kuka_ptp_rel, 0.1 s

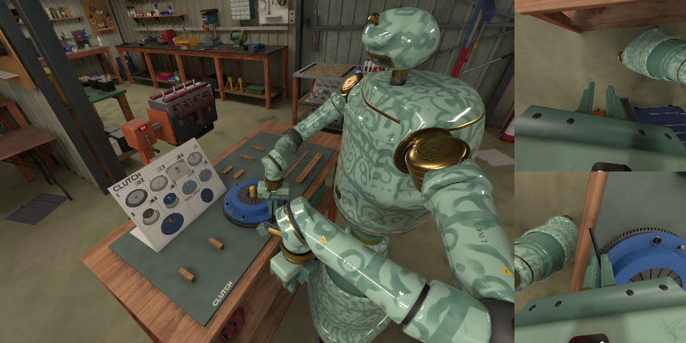R joints 50 13 -67 102 91 -125 34, 384 0 87, 6 9 -99, 99 -10 5, 5. L joints 64 78 -62 127 121 -113 32, 347 349 208, 0 0 -100, -79 -62 0, 21. Torso joints 419. Base. Camera 399 642 750, 4 -80 -59, -100 0 -7

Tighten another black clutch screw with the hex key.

R: PTP_REL {A1 -0.45, A2 -0.09, A3 0.46, A4 0.19, A5 0.30, A6 -0.61, A7 -2.71}
R: GRIP(0.0)
